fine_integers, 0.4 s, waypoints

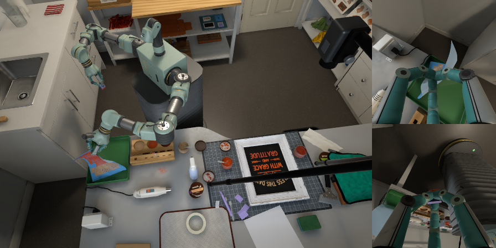R 369 -262 199, -3 34 -94, -91 38 17, 1, tips 0 -8 146, 7 1 146, -9 7 147. L 643 185 243, 71 -5 -70, 29 -88 37, 0, tips 0 7 132, 8 0 132, -4 -5 132. Base. Camera 542 931 1280, -30 -44 -84, -76 65 -7
36908,-26214,19853,-15949,24762,4629,136,0,-792,14623,669,50,14560,-899,703,14747,64336,18544,24299,26266,6205,10843,0,0,679,13199,764,46,13190,-378,-541,13220,0,0,0

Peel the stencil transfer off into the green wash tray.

36922,-26264,19838,-16002,24760,4683,16,0,281,14073,-821,-464,13712,624,-491,13634,67954,21410,28349,25686,5028,11539,398,0,-466,12254,-1008,607,11783,1145,661,11628,7,-25,6
